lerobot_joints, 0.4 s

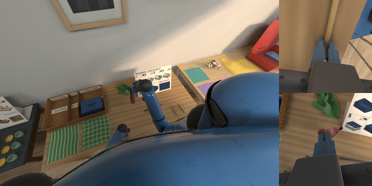R joints -10 0 132 2 -96 -8, 498 -130 1120, 57 14 -81, 31 -95 5, 2. L joints -42 -13 88 0 -74 -48, 265 50 773, 0 0 -100, -100 1 0, 9. Torso joints 815. Base. Camera 94 -24 1726, 49 -18 -85, -35 -94 0
{"right_j1.pos": -10.3, "right_j2.pos": -0.4, "right_j3.pos": 132.3, "right_j4.pos": 2.3, "right_j5.pos": -96.0, "right_j6.pos": -8.0, "right_grip.pos": 2, "left_j1.pos": -42.2, "left_j2.pos": -13.3, "left_j3.pos": 87.6, "left_j4.pos": -0.2, "left_j5.pos": -74.3, "left_j6.pos": -48.3, "left_grip.pos": 10, "t1.pos": 815.4, "forward.pos": 0.0, "left.pos": 0.0, "turn_left.pos": 0.0}

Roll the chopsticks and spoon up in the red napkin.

{"right_j1.pos": -10.4, "right_j2.pos": -0.4, "right_j3.pos": 132.3, "right_j4.pos": 2.3, "right_j5.pos": -96.0, "right_j6.pos": -7.9, "right_grip.pos": 1, "left_j1.pos": -42.2, "left_j2.pos": -13.3, "left_j3.pos": 87.6, "left_j4.pos": -0.3, "left_j5.pos": -74.4, "left_j6.pos": -48.3, "left_grip.pos": 22, "t1.pos": 815.4, "forward.pos": 0.0, "left.pos": 0.1, "turn_left.pos": 0.0}
